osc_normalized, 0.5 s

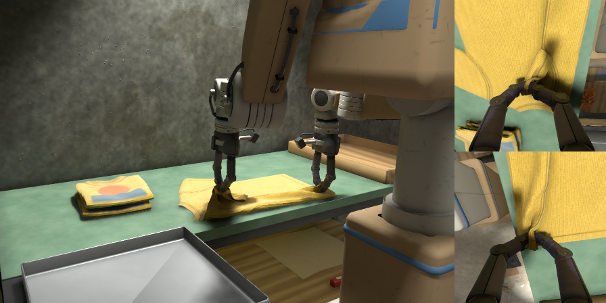R 369 -124 830, 0 1 -100, 98 -21 0, 0, tips 0 -5 147, 0 11 148. L 448 132 847, 11 0 -99, -99 3 -11, 0, tips 0 0 144, 0 -10 149. Base. Camera -389 614 1175, 84 -49 -24, -51 -86 1

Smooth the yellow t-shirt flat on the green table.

[0.007, 0.000, 0.012, 0.000, 0.000, 0.000, 1.00, 0.000, 0.000, 0.000, 0.000, 0.000, 0.000, -0.158, 0.000, 0.189, 0.000, 0.000, 0.000, 1.00, 0.000, 0.000, 0.000, 0.000, 0.000, 0.000, 0.000, 0.000, 0.000]
